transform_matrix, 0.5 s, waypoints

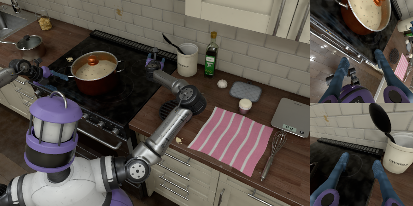R 690 -478 166, 91 -27 -32, -37 -86 -34, 63. L 574 27 217, 27 -53 -81, 12 -82 57, 68. Camera -495 -273 1056, 69 -10 -72, -22 -97 -7
right matrix: 0.185 -0.373 0.909 0.690 -0.433 -0.862 -0.265 -0.478 0.882 -0.344 -0.321 0.166; gripper: 0.063
left matrix: 0.957 0.116 0.265 0.574 0.244 -0.815 -0.525 0.027 0.155 0.567 -0.809 0.217; gripper: 0.068

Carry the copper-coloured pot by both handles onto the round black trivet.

right matrix: 0.368 -0.133 0.920 0.694 -0.762 -0.611 0.216 -0.411 0.533 -0.780 -0.327 0.136; gripper: 0.055
left matrix: 0.864 0.068 0.499 0.686 0.479 -0.415 -0.774 0.068 0.155 0.907 -0.391 0.150; gripper: 0.054
